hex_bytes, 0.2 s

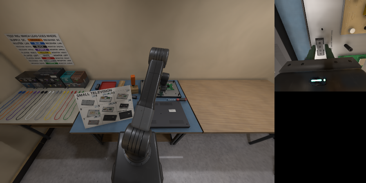R 256 727 691, -1 100 0, 1 0 100, 32. Base. Head 0 45. Camera 757, 0 71 71, 100 0 0

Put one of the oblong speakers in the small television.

8117FC75A8047E78018DD800800800800800
